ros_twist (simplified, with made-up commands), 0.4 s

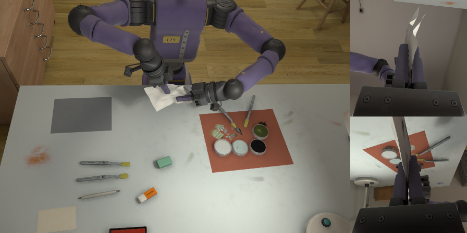R 371 -61 181, 8 42 -91, -98 17 0, 2. L 379 -16 148, -15 -89 -42, 99 -17 0, 2. Camera 983 -156 958, -54 12 -83, 8 99 9

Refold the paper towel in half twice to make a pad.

right_twist: {linear: {x: 0.002, y: 0.011, z: 0.020}, angular: {x: 0.00, y: 0.00, z: 0.00}}
right_gripper: {position: 0.036}
left_twist: {linear: {x: 0.001, y: -0.001, z: 0.001}, angular: {x: 0.00, y: 0.00, z: 0.00}}
left_gripper: {position: 0.000}
